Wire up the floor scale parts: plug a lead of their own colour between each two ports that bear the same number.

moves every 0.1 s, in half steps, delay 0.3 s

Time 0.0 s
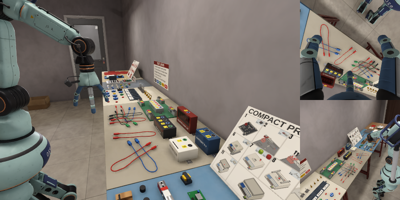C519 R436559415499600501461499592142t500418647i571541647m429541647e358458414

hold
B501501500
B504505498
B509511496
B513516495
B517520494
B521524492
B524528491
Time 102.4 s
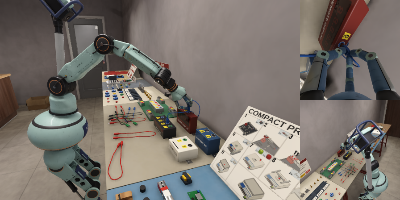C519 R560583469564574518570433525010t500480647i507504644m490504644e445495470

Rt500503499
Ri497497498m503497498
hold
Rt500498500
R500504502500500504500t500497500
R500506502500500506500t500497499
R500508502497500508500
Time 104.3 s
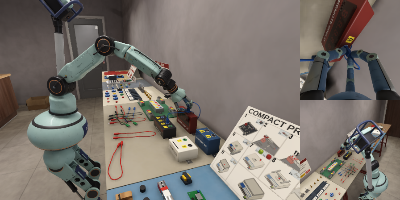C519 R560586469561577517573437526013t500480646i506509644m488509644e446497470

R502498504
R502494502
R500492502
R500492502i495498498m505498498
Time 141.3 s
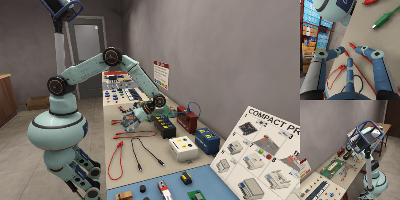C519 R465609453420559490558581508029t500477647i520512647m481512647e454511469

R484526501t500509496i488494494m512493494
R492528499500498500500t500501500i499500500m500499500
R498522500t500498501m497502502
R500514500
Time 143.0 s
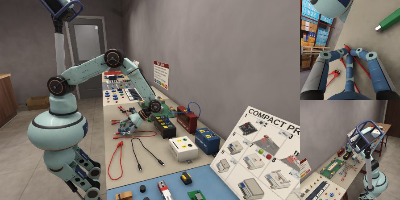C519 R459617453421559484558581511006t500484646i509504645m492503644e455513471

R500474500
R500452500
R500438500
R498456500
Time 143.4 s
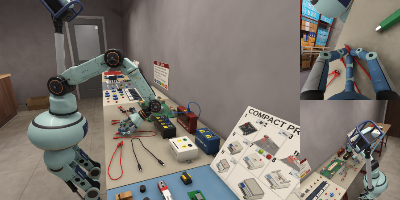C519 R459615453421559484558581511006t500484646i509504645m492503644e454511471

R500486500
hold
hold
R502476502500500496500
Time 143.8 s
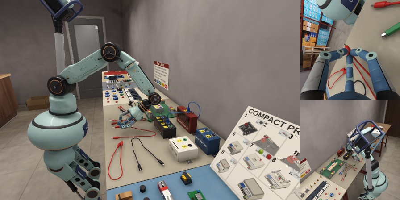C519 R459606453421559484558581511006t500484646i509504645m492503644e451505471

R506452504499500490500
R515434509491498481500
R527428516486496473500
R534436523484494471500
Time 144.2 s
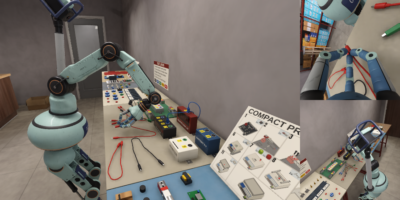C519 R460602453422561484560579511006t500484646i509504645m492503644e448500472

R538448527482494471500
R542460529482494469500
R544466531484496469500
R544472533486496469500
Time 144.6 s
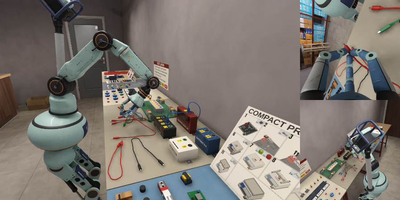C519 R466589457436573475574567506006t500484646i509504645m492503644e438487478

R544476535486496467500
R545480539486498467500
R545482541488500467500
R547486544491500465500
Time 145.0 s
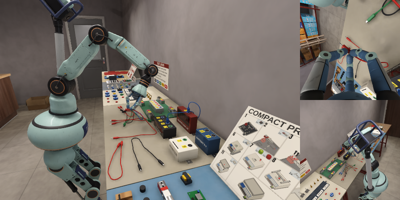C519 R476582464456582464588548502005t500484646i508504644m493503644e431480484

R547488546493500463500
R545490549495500464500
R542492553496500466500
R542494557499502464500
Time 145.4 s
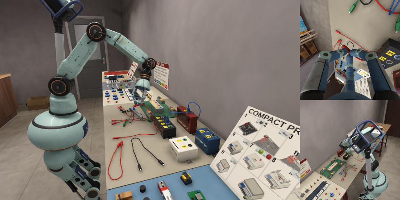C519 R487578473478587456597523498005t500484646i508504644m493503644e427477489

R542494559503502464500
R540494561505502464500
R537496565507502464500
R535500573511502465500
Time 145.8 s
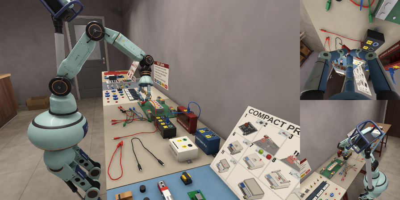C519 R497577485502589454600496497005t500484646i508504644m493503644e424476494

R533500575514502467500
R530502578516500469500
R526504582518500469500
R526508588522502472500
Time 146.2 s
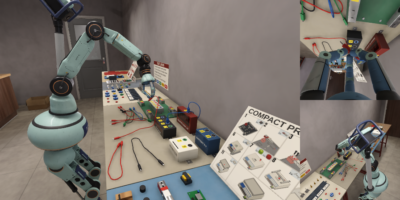C519 R506576500525588459595470493005t500484646i508504644m493503644e422476498

R525510592524500474500
R523518596526500478500
R519526596525498482500
R518542590519496489500
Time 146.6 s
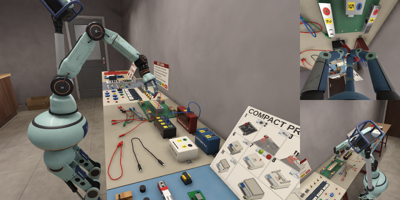C519 R514577522546585473585449485005t500484646i508504644m493503644e421477503

R514554581514496495500
R508554553508496501500
R504542522500496502500
R502522504
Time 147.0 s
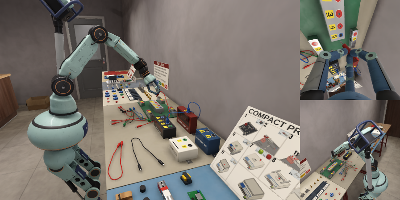C519 R517584540553583485581445479005t500484646i508504644m493503644e426483511

R500508500
hold
hold
hold
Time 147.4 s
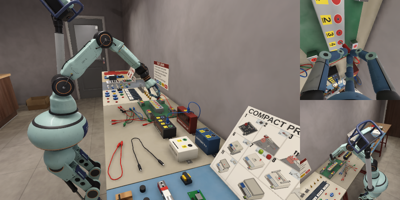C519 R518592545553584486581445480005t500484646i508504644m493503644e428487513

hold
R496500498495500490500
R492502497487498481500
R492502499486496477500
R492504499486498475500
R492504499486498475500
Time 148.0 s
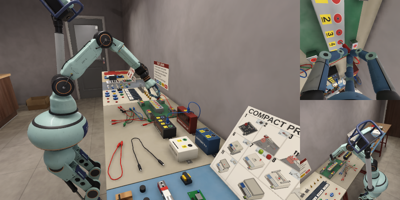C519 R517592544559579483577439483005t500484646i508504644m493503644e427487515

R494504498484498475500
R494506498484498477500
R494506498486498477500
R494506498486498475500
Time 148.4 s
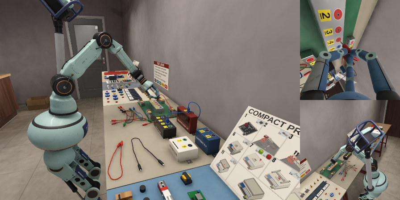C519 R517592544573564476564424492005t500485646i508504644m493503644e426488519

R494508498486498477500
R496506500491498485500
hold
hold
